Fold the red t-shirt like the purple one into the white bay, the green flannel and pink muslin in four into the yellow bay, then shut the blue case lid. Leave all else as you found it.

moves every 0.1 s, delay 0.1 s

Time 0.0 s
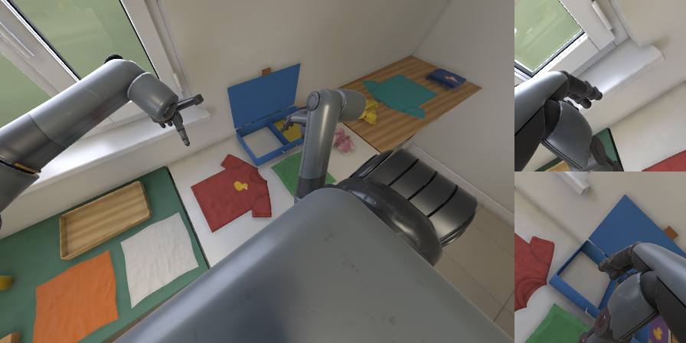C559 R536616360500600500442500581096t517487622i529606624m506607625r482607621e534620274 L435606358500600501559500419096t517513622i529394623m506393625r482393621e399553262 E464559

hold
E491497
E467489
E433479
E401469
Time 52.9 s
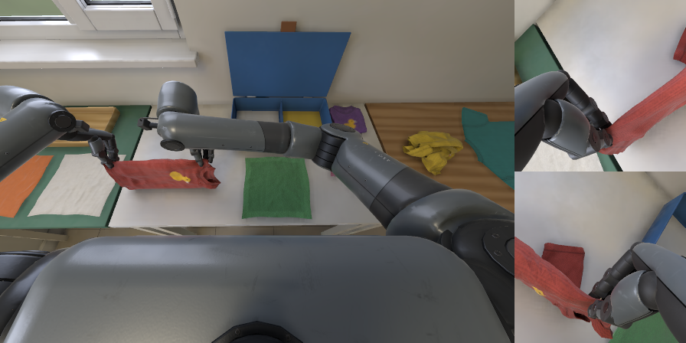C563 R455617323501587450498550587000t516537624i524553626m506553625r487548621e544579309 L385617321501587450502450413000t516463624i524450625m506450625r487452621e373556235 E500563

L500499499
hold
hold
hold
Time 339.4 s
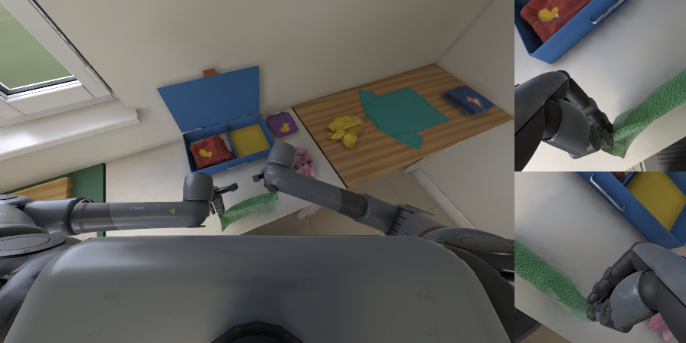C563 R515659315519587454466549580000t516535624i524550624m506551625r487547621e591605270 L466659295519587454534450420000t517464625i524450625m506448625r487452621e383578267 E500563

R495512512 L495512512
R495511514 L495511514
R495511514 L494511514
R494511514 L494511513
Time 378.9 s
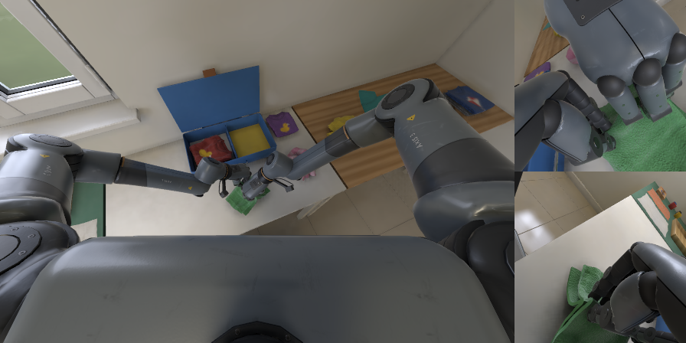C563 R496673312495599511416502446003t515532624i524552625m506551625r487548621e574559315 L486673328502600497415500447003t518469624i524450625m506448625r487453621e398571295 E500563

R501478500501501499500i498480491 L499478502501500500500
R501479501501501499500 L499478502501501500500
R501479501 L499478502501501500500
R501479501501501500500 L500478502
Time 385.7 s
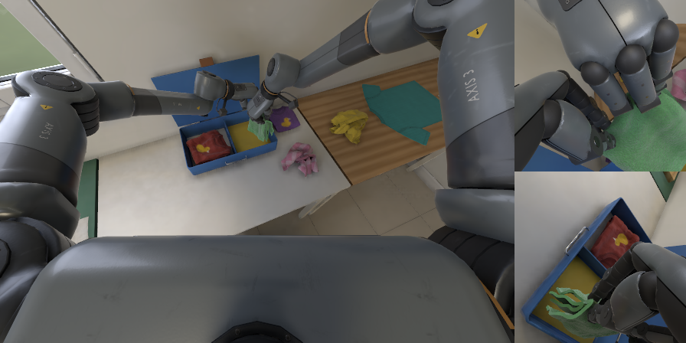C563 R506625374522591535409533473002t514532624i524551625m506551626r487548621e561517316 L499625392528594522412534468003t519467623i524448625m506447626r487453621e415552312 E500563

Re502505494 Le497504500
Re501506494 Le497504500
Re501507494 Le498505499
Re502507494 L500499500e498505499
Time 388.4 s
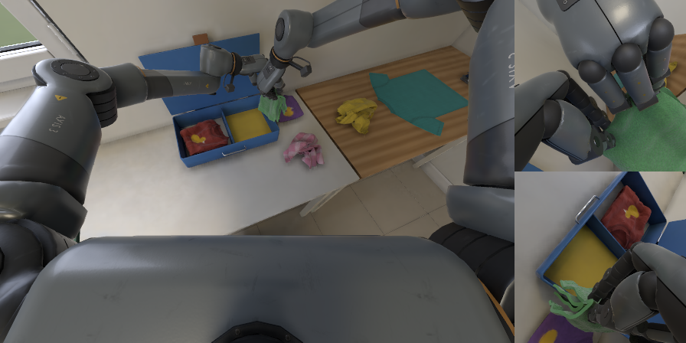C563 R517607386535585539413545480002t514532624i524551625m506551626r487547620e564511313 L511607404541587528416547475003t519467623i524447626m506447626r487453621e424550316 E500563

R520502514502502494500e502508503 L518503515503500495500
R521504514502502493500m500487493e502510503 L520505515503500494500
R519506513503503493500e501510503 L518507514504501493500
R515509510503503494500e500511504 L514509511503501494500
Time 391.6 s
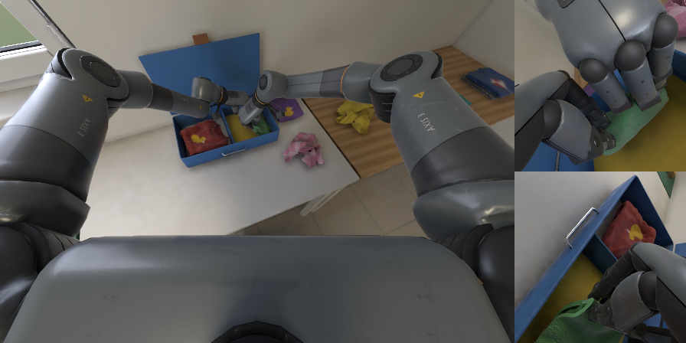C563 R494641380511594533406521471001t514534624i524552625m506551627r488546620e564550319 L487641398516597521408522468003t519467624i524448625m506447626r487453621e428548317 E500563

L498501499e501498500
R500499500
hold
hold
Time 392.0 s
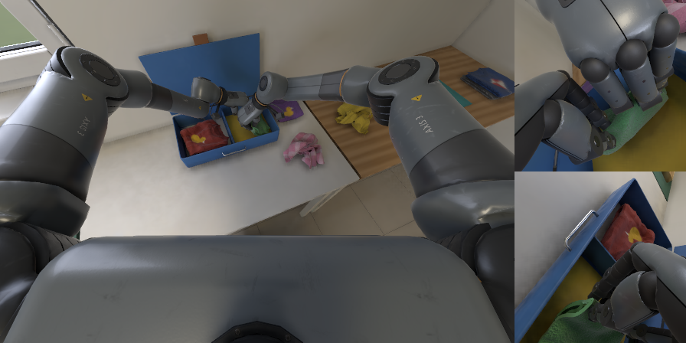C563 R493641379509594533406519471001t514534624i524552625m506552627r488546620e565551319 L486642398514597520408520468003t519467624i524448625m506447626r487453621e429547317 E500563

hold
R498502498499500501500 L498501499500500501500
R495504497499499502500 L496504497499500503500e497502499
R493507497499499504500 L493507497498499504500e497503499
R492509497498499505500 L491509497498499505500
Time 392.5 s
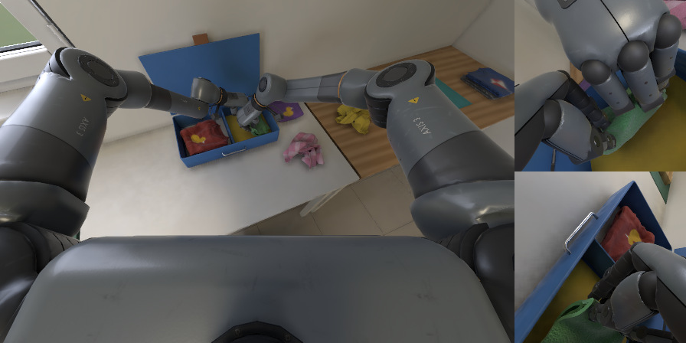C563 R492643379507595531406517470001t514534624i524552625m506552627r488545619e564553318 L485643397512597519407518467003t519467624i524448625m506447625r487453621e428548317 E500563

R492510496498498506500 L492510496498499506500
R493510497498497507500 L494510496498500506500
R496512497497497508500 L494511497498500505500e501508500
R497512498496498510500 L495512498498499504500
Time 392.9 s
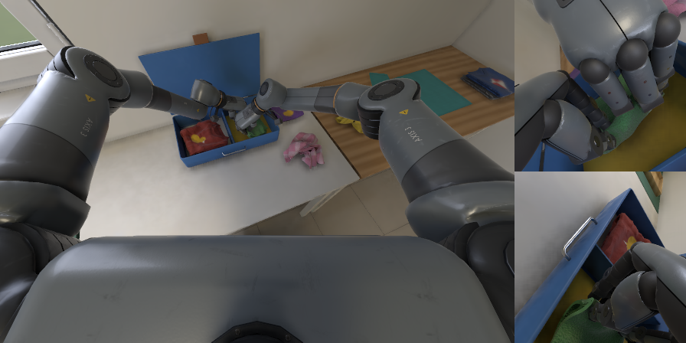C563 R488647377497596528406507466001t514534624i524552625m506552627r488545619e564560317 L481647395504599517406509466003t519468624i524448625m506448625r487453621e429547317 E500563

R497511498497498509500 L496511498
R499508499498498506500 L498508499500500502500
R500504500499499503500 L499504499
hold
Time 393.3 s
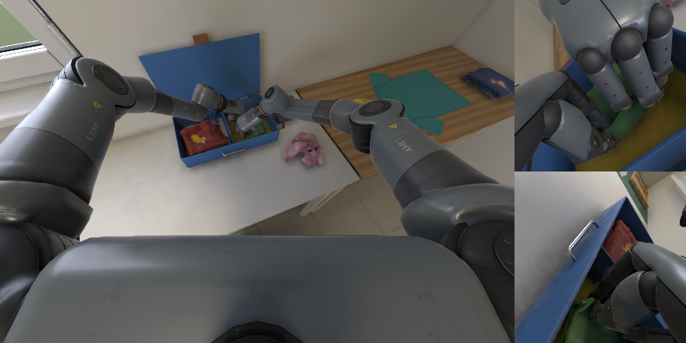C563 R487651376485596524407495463001t514535624i524552625m506552627r488545619e563569315 L480651395500599515406505465003t519468624i524449625m506448625r487453621e429551317 E500563

R500500500
hold
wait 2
Rt506530487i498481492m500489493r500501500 Lt501471488i498518492m500509495r500498501
Rt504515495i500496498m500501498r499508501 L500499500t499485494i500504497m500499498r499492501
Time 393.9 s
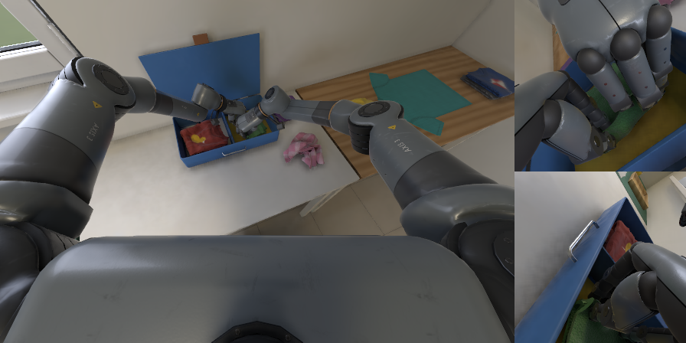C563 R487651376485596524407494463001t514535624i524552625m506552627r488545619e563570314 L480651395500599515406505465003t519468624i524449625m506448625r487453621e429551317 E500563

R500499500t503496499i501511499m500512498r498518502 Lt498502499i501488499m500487499r498480502
Rt502490500i501513499m500515498r498523502 Lt497508500i502483500r499485500
Rt503488500i502517498m500515498r498517501 Lt497510500i502483499m500486499r499491499
R500500500t501490500i501514498m500509499 Lm500491500r499493499
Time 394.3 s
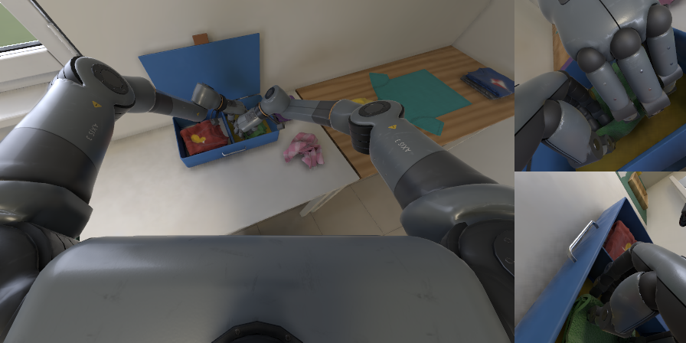C563 R487651376485596524407494463017t516529623i525561625m506564625r486565621e563569314 L480651395500599515406505465019t517472623i525436625m506436624r486436622e429551317 E500563

Rt500497500i501506500m500503500 Lt500503500i500497499m500496500
Lt500500501i500501500
Ri500498501m500499500 Lr500499500
R500499500 Lt500495499i500499500r500503500
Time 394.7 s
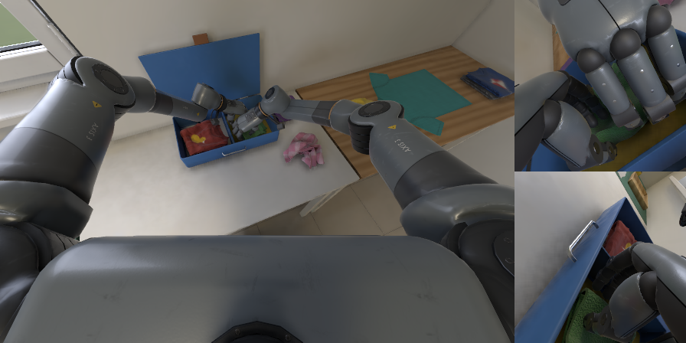C563 R487651376485596524407494463030t517524624i526570624m506570625r485570621e563569314 L480651395500599515406505465030t517477624i526430624m506431624r485431621e429551317 E500563

L501499500t501490498i500501500m500501500r500504500
Lt500500499m500500501r500499500
R501499500 L501499500t500503501r500498500
hold
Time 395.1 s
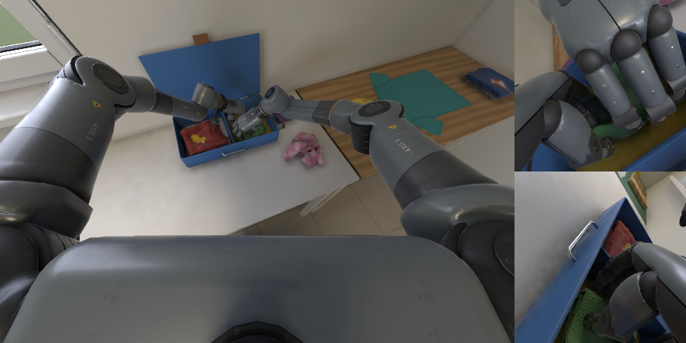C563 R487651377485596524407494463029t517524624i526569625m506569624r485570621e563569314 L480651395500599515406505465024t517472623i526431624m506431625r486432621e430551317 E500563

R501499501 L500499501
L500499501
R500499500
L501499500
R500499500
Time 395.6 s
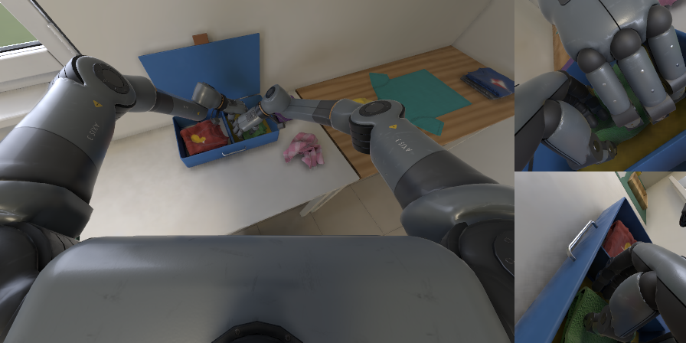C563 R487651377485596524407494463029t517524624i526569625m506569624r485570621e563569314 L480651395500599515406505465028t517476624i525431624m506431625r485431621e430551317 E500563

hold
hold
hold
R501495500 L500495499
R502490499 L500490499
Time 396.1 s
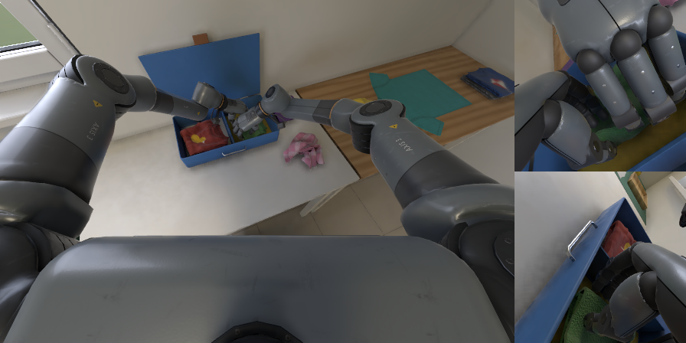C563 R487650377485596524407494463029t517524624i526569625m506569624r485570621e563569314 L480651395500599515406505465028t517476624i525431624m506431625r485431621e430550317 E500563

R502484499 L500484499
R502481498 L501481499499500500500
R502479499 L500479500
R502479499 L500479499
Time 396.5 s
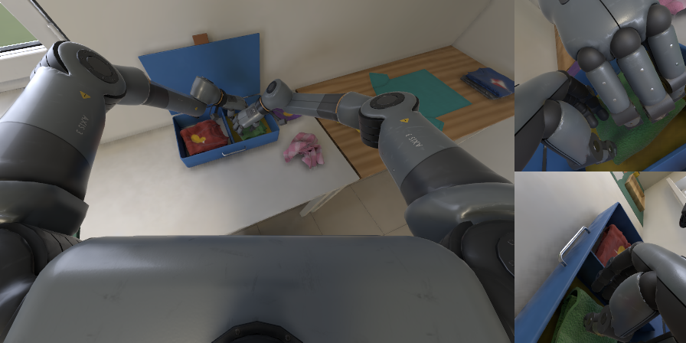C563 R488644376485596524407494463029t517524624i526569625m506569624r485570621e567564316 L480644395500599515406505465028t517476624i525431624m506431625r485431621e429545317 E500563

R502479499 L501479499
R502480499 L501480499
R502484499 L500483499e495489498
R502488499 L500488499e493494497
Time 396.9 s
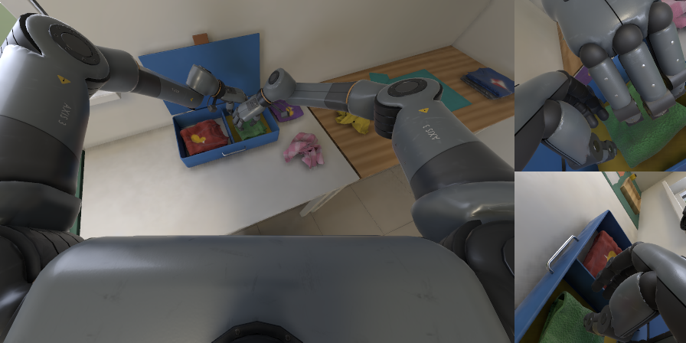C563 R489635376485596524407494463029t517524624i526569625m506569624r485570621e571558316 L481635395500599515406505465028t517476624i525431624m506431625r485431621e427537317 E500563

L500494499e497497499
hold
R500500500
hold
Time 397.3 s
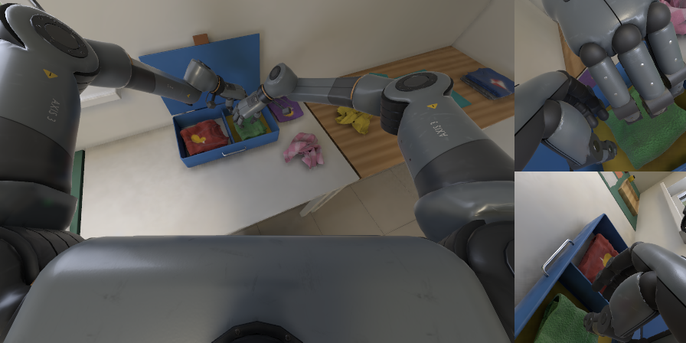C563 R489632376485596524407494463029t517524624i526569625m506569624r485570621e572556316 L481632394500599515406505465028t517476624i525431624m506431625r485431621e426535316 E500563

hold
R500495500e500495500 L500496500e500496500
R500488500e500488500 L500488500e500488500
R500480500e500481500 L500480500e500480500
R500475499e501476500 L500475499e500476500
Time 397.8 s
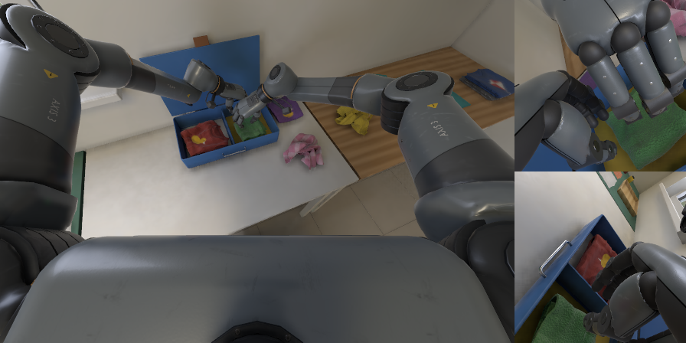C563 R489632376485596524407494463029t517524624i526569625m506569624r485570621e572556316 L481632394500599515406505465028t517476624i525431624m506431625r485431621e426535316 E500563

R500473499e501475500 L500472500e500474499
R500475500e501476500 L500474500e500475500
R500479500e500479500 L500478500e500478500
R500480500e500480500 L500480500e500480500
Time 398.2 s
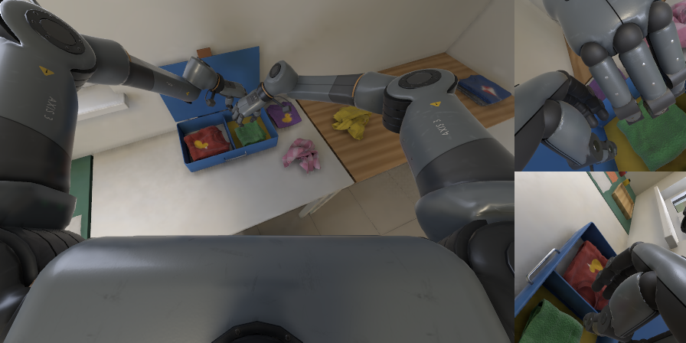C563 R489630376485596524407494463029t517524624i526569625m506569624r485570621e573555317 L481630395500599515406505465028t517476624i525431624m506431625r485431621e426534316 E500563

R500480500e500480500 L500481500e500481500
R500484500e499483500 L500485500e500484500
Re498490500 L500493499e500491501
R500499499
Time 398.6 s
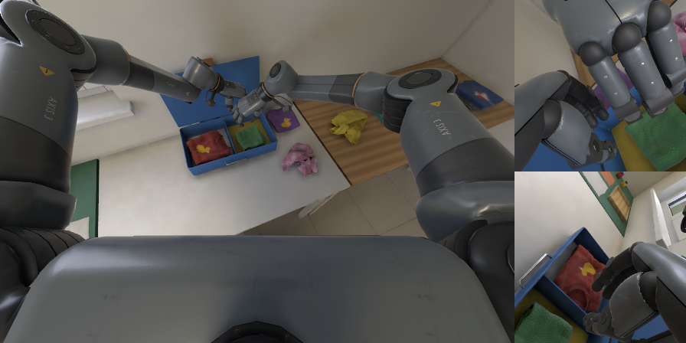C563 R489630376485596524407494463029t517524624i526569625m506569624r485570621e572555317 L481631394500599515406505465028t517476624i525431624m506431625r485431621e426534316 E500563

hold
L500499501
hold
R501499500t500498500i500502500m500502500r500502500 Lt500501500i500498501m500499500r500499500
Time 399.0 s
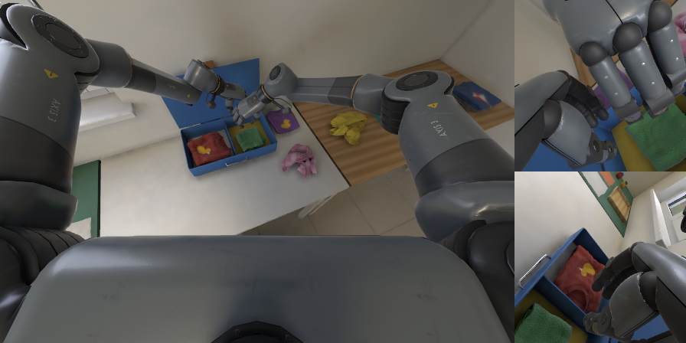C563 R489632376485596524407494463029t517524624i526569625m506569624r485570621e572556316 L481632394500599515406505465028t517476624i525431624m506431625r485431621e426535316 E500563

R506499497499502500500t500497500i500503500m500503500r500503500 L501499497t500503500i500496501m500497500r500496500
R514500494498505501500 L502500495
R525500490498509501500i500502500 L504500491499500500500i500498500
R533500487497512501500 L506500488499499499500
